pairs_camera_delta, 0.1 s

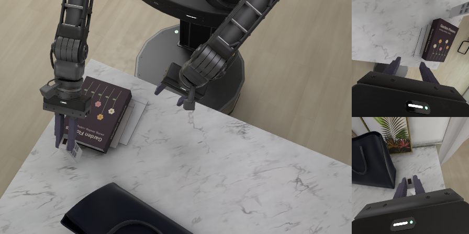R -299 73 999, -17 91 38, -97 -22 9, 22. L -18 -61 1067, -35 24 90, -87 -43 -22, 62. Camera 1122, 0 -39 -92

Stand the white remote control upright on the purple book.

R: position x=+2 y=-16 z=-19 grip=-10 | L: position x=+0 y=+0 z=+0 rotation rx=+0.0 ry=+0.1 rz=+0.0 grip=-1
